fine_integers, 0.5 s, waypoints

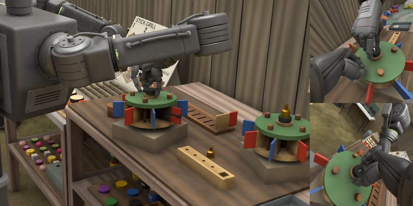R 462 -37 172, 0 -2 -100, 2 100 -2, 27, tips 15 12 105, 14 67 106, 6 37 56, -9 34 49, -18 34 44. L 476 23 153, -27 -32 -91, -74 67 -1, 0, tips 16 -32 103, 14 -46 103, 6 -37 60, -8 -34 54, -18 -33 48. Base. Camera -557 -1137 705, 64 68 -36, 74 -68 3
46247,-3674,17202,331,31404,-276,2746,1456,1200,10475,1374,6721,10600,554,3692,5567,-870,3409,4880,-1805,3371,4399,47634,2281,15346,11131,-25042,2579,0,1618,-3210,10280,1394,-4624,10309,561,-3669,6036,-808,-3437,5354,-1752,-3275,4846,0,0,0

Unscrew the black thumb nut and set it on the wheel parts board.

46116,-3534,17209,11181,29442,-94,2808,1346,1064,10470,1268,6757,10543,553,3643,6110,-870,3414,5313,-1810,3244,4954,47488,2355,14460,11138,-25006,2472,609,1292,-2601,10456,1259,-5307,10537,560,-3664,6041,-813,-3445,5356,-1724,-3268,4846,0,-6,-5
